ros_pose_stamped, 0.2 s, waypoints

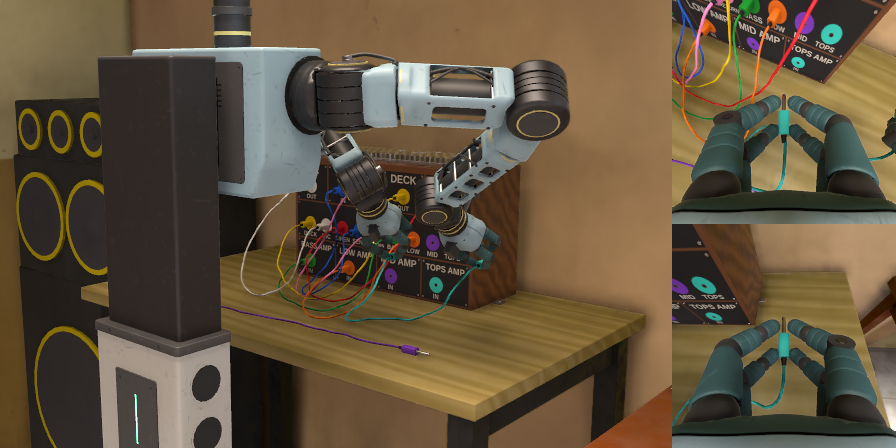R 496 -212 156, 82 5 -57, 4 -100 -3, 7, tips 19 -11 131, 19 12 131, -19 13 131, -19 -13 131. L 424 -49 161, 70 20 -68, 36 -93 10, 6, tips 18 11 132, 19 -11 131, -19 -13 131, -19 13 131. Base. Camera -918 -1090 511, 74 65 -18, 66 -75 0
right_pose: {position: {x: 0.4959, y: -0.2125, z: 0.1559}, orientation: {x: -0.887, y: -0.010, z: -0.462, w: 0.024}}
right_gripper: {position: 0.0068}
right_thumb: {thumb_x: 0.0186, thumb_y: -0.0115, thumb_z: 0.1311}
right_index: {index_x: 0.0186, index_y: 0.0116, index_z: 0.1313}
right_middle: {middle_x: -0.0186, middle_y: 0.0126, middle_z: 0.1314}
right_ring: {ring_x: -0.0186, ring_y: -0.0128, ring_z: 0.1313}
left_pose: {position: {x: 0.4242, y: -0.0491, z: 0.1610}, orientation: {x: -0.897, y: -0.191, z: -0.397, w: 0.027}}
left_gripper: {position: 0.0060}
left_thumb: {thumb_x: 0.0183, thumb_y: 0.0113, thumb_z: 0.1315}
left_index: {index_x: 0.0186, index_y: -0.0110, index_z: 0.1313}
left_middle: {middle_x: -0.0186, middle_y: -0.0126, middle_z: 0.1315}
left_ring: {ring_x: -0.0186, ring_y: 0.0127, ring_z: 0.1312}
base: {forward: 0.0000, left: 0.0000, turn_left: 0.000}

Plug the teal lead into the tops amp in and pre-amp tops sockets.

right_pose: {position: {x: 0.4976, y: -0.2119, z: 0.1571}, orientation: {x: -0.886, y: -0.015, z: -0.462, w: 0.028}}
right_gripper: {position: 0.0060}
right_index: {index_x: 0.0186, index_y: 0.0116, index_z: 0.1312}
right_middle: {middle_x: -0.0186, middle_y: 0.0006, middle_z: 0.1269}
right_ring: {ring_x: -0.0186, ring_y: -0.0013, ring_z: 0.1272}
left_pose: {position: {x: 0.5089, y: -0.0542, z: 0.1310}, orientation: {x: -0.887, y: -0.085, z: -0.453, w: 0.024}}
left_middle: {middle_x: -0.0186, middle_y: -0.0011, middle_z: 0.1270}
left_ring: {ring_x: -0.0186, ring_y: 0.0012, ring_z: 0.1272}
base: {forward: -0.0003, left: 0.0000, turn_left: 0.001}
